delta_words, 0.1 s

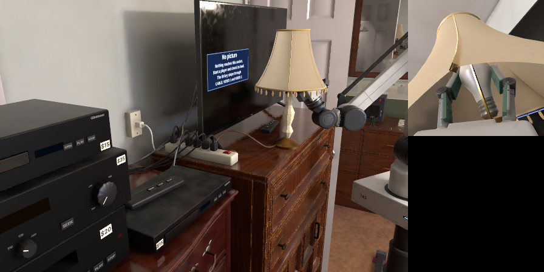R 321 131 1283, -54 -84 3, -28 22 93, 55. Base. Camera 1693, -1 30 95, 100 2 0

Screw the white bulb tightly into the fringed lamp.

R left 1 down 1 near 1 cw 13 close 3 B500500500
